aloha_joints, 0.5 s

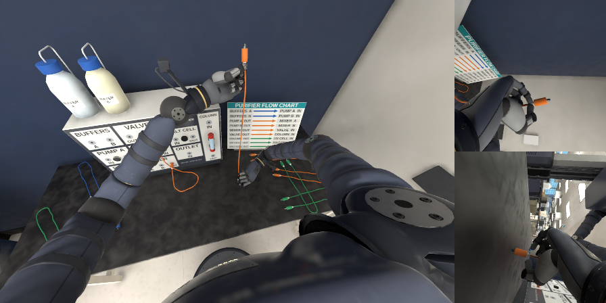R joints 55 37 -117 43 -2 79 -24, 456 -225 42, 36 75 -56, -84 52 15, 13, tips 17 27 106, 17 66 107, 7 43 74, -10 40 66, -21 39 59. L joints 54 1 -51 94 76 -25 104, 484 -239 596, -33 -80 50, -75 54 38, 0, tips 17 -36 107, 19 -52 108, 6 -45 64, -10 -42 57, -22 -42 52. Torso joints 878. Base. Head -22 52. Camera 121 -28 763, 57 -24 -78, -38 -92 0
[0.938, 0.011, -0.897, 1.635, 1.327, -0.436, 1.821, 0.00, 0.017, -0.036, 0.107, 0.019, -0.052, 0.108, 0.006, -0.045, 0.064, -0.010, -0.042, 0.057, -0.022, -0.042, 0.052, 0.956, 0.651, -2.048, 0.747, -0.028, 1.380, -0.424, 0.13, 0.017, 0.027, 0.106, 0.017, 0.066, 0.107, 0.007, 0.043, 0.074, -0.010, 0.040, 0.066, -0.021, 0.039, 0.059, 0.878, 0.000, 0.000, 0.000, -0.392, 0.900]

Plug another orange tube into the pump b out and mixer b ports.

[0.939, 0.010, -0.897, 1.636, 1.327, -0.437, 1.822, 0.00, 0.018, -0.040, 0.104, 0.020, -0.048, 0.106, 0.006, -0.045, 0.064, -0.010, -0.042, 0.057, -0.021, -0.042, 0.052, 0.955, 0.644, -2.045, 0.745, -0.028, 1.374, -0.420, 0.12, 0.017, 0.028, 0.105, 0.017, 0.067, 0.107, 0.007, 0.043, 0.074, -0.010, 0.041, 0.066, -0.021, 0.039, 0.060, 0.878, 0.000, 0.000, 0.000, -0.391, 0.900]
